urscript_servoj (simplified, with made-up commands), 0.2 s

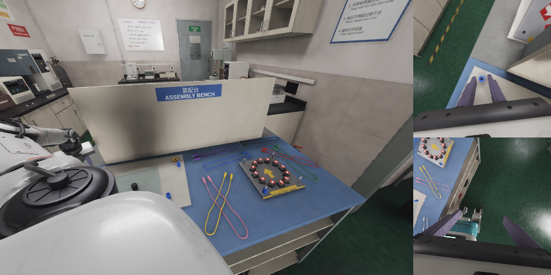R joints 150 32 -101 85 -39 115 -120, 335 -164 525, 0 0 -100, 0 -100 0, 128. L joints 82 118 -127 47 -64 42 25, -77 889 46, -7 37 -93, 98 18 0, 34. Torso joints 403. Base. Head 54 32. Camera 123 72 575, 50 68 -53, 81 -59 0
right: servoj([2.6185, 0.5528, -1.7594, 1.4794, -0.6872, 2.0028, -2.0986])
right: rq_move(0)
left: servoj([1.4368, 2.0607, -2.2231, 0.8128, -1.1182, 0.7302, 0.4387])
left: rq_move(188)
set_torso([0.403])
set_base([0.000, 0.000, 0.0000])
set_head([0.9379, 0.5579])

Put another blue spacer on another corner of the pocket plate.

right: servoj([2.6186, 0.5538, -1.7595, 1.4803, -0.6873, 2.0028, -2.0986])
left: servoj([1.4805, 2.0501, -2.2752, 0.7950, -1.1128, 0.7134, 0.4344])
set_base([0.000, 0.000, -0.0001])
